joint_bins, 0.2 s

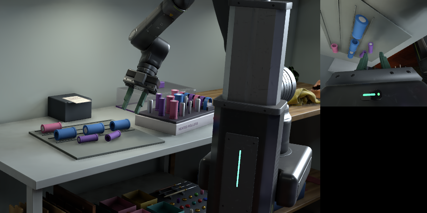R joints -74 41 90 41 59 41, 110 448 100, -55 11 -83, 8 -98 -18, 34. Torso joints 417. Base. Camera -1404 -274 514, 90 37 -23, 39 -92 6

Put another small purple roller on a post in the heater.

118 140 120 138 133 153 78 128 128 128 128
